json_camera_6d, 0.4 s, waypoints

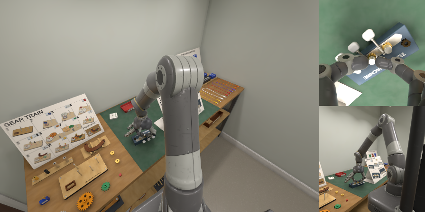R -99 198 874, 0 76 65, -98 -13 15, 10, tips 0 -18 158, 30 121 161, 0 16 160, -30 124 158. Base. Camera 766, 0 -76 -65
{"arm": {"position": [-0.099, 0.198, 0.874], "rotation": [-0.195, 0.639, -0.744, -0.981, -0.126, 0.150], "gripper": 0.010, "thumb": [0.000, -0.018, 0.158], "index": [0.030, 0.121, 0.161], "middle": [0.000, 0.016, 0.160], "ring": [-0.030, 0.124, 0.158]}, "base": [0.000, 0.000, 0.000]}

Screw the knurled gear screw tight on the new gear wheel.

{"arm": {"position": [-0.099, 0.199, 0.874], "rotation": [-0.342, 0.612, -0.713, -0.940, -0.221, 0.261], "gripper": 0.000, "thumb": [0.000, -0.004, 0.149], "index": [0.030, 0.114, 0.165], "middle": [0.000, -0.007, 0.146], "ring": [-0.030, 0.116, 0.164]}, "base": [0.000, 0.000, 0.001]}
